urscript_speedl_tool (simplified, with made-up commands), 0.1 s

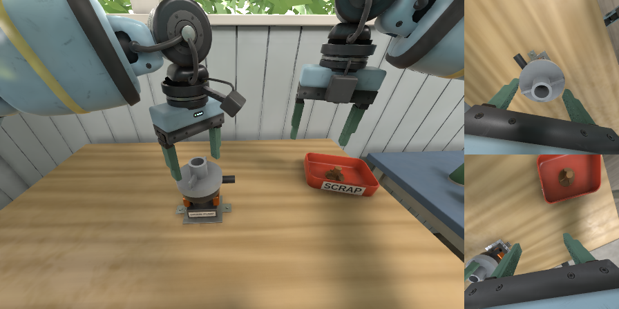R 170 159 300, -1 100 0, 96 1 -27, 80. L -69 204 273, 0 100 1, -70 1 -71, 84. Base. Camera 350, 0 56 83, 100 0 0

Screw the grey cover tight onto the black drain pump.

right: speedl(in_tool([0.000, 0.000, 0.000, 0.00, 0.00, 0.00]), a=5)
right: rq_move(69)
left: speedl(in_tool([-0.001, 0.057, 0.000, 0.00, 0.00, 0.00]), a=5)
left: rq_move(46)
set_base([0.000, 0.000, 0.00])
